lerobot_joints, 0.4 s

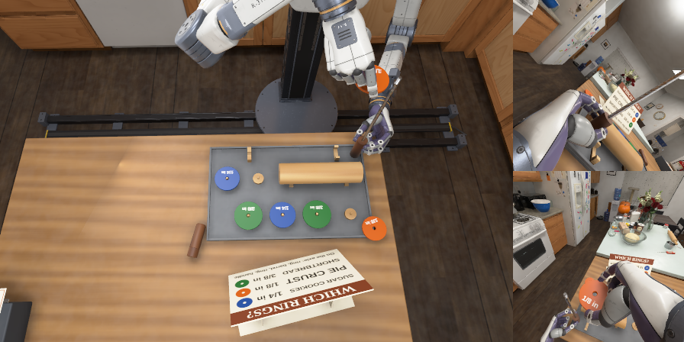R joints 87 24 -44 103 66 -97 76, 547 -17 381, 0 50 -86, 100 0 0, 39, tips 16 11 124, 15 85 125, 6 45 63, -10 43 56, -22 42 51. L joints -4 15 -22 116 -17 -17 118, 540 61 77, 56 -83 1, -83 -56 -1, 21, tips 15 -32 124, 25 -67 125, 6 -68 125, -10 -43 56, -22 -42 50. Torso joints 703. Base. Camera 920 -243 880, -35 1 -94, 3 100 0
{"right_j1.pos": 86.5, "right_j2.pos": 24.1, "right_j3.pos": -44.3, "right_j4.pos": 102.8, "right_j5.pos": 65.9, "right_j6.pos": -97.0, "right_j7.pos": 76.2, "right_grip.pos": 41, "right_thumb_x.pos": 15.7, "right_thumb_y.pos": 10.5, "right_thumb_z.pos": 124.5, "right_index_x.pos": 15.4, "right_index_y.pos": 84.9, "right_index_z.pos": 125.3, "right_middle_x.pos": 6.0, "right_middle_y.pos": 44.9, "right_middle_z.pos": 63.0, "right_ring_x.pos": -10.5, "right_ring_y.pos": 43.3, "right_ring_z.pos": 55.6, "right_little_x.pos": -21.8, "right_little_y.pos": 41.9, "right_little_z.pos": 50.6, "left_j1.pos": -4.1, "left_j2.pos": 14.7, "left_j3.pos": -22.4, "left_j4.pos": 115.5, "left_j5.pos": -17.2, "left_j6.pos": -16.9, "left_j7.pos": 118.2, "left_grip.pos": 21, "left_thumb_x.pos": 14.6, "left_thumb_y.pos": -32.1, "left_thumb_z.pos": 124.4, "left_index_x.pos": 24.6, "left_index_y.pos": -67.3, "left_index_z.pos": 125.1, "left_middle_x.pos": 6.0, "left_middle_y.pos": -68.0, "left_middle_z.pos": 125.3, "left_ring_x.pos": -10.3, "left_ring_y.pos": -42.8, "left_ring_z.pos": 55.5, "left_little_x.pos": -21.9, "left_little_y.pos": -41.9, "left_little_z.pos": 50.5, "t1.pos": 702.6, "forward.pos": 0.0, "left.pos": 0.0, "turn_left.pos": 0.0}

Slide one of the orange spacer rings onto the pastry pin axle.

{"right_j1.pos": 87.2, "right_j2.pos": 22.2, "right_j3.pos": -45.0, "right_j4.pos": 102.8, "right_j5.pos": 65.3, "right_j6.pos": -97.7, "right_j7.pos": 78.2, "right_grip.pos": 25, "right_thumb_x.pos": 17.0, "right_thumb_y.pos": 29.6, "right_thumb_z.pos": 122.4, "right_index_x.pos": 16.1, "right_index_y.pos": 67.1, "right_index_z.pos": 124.2, "right_middle_x.pos": 6.0, "right_middle_y.pos": 45.0, "right_middle_z.pos": 63.0, "right_ring_x.pos": -10.7, "right_ring_y.pos": 43.6, "right_ring_z.pos": 55.3, "right_little_x.pos": -21.4, "right_little_y.pos": 41.9, "right_little_z.pos": 50.6, "left_j1.pos": -4.1, "left_j2.pos": 14.9, "left_j3.pos": -22.6, "left_j4.pos": 115.5, "left_j5.pos": -16.8, "left_j6.pos": -17.7, "left_j7.pos": 118.2, "left_grip.pos": 6, "left_thumb_x.pos": 19.5, "left_thumb_y.pos": -69.8, "left_thumb_z.pos": 105.4, "left_index_x.pos": 20.8, "left_index_y.pos": -47.0, "left_index_z.pos": 117.8, "left_middle_x.pos": 5.1, "left_middle_y.pos": -48.0, "left_middle_z.pos": 116.6, "left_ring_x.pos": -10.7, "left_ring_y.pos": -42.4, "left_ring_z.pos": 56.0, "left_little_x.pos": -21.4, "left_little_y.pos": -41.8, "left_little_z.pos": 50.5, "t1.pos": 702.2, "forward.pos": 0.0, "left.pos": 0.2, "turn_left.pos": 0.0}
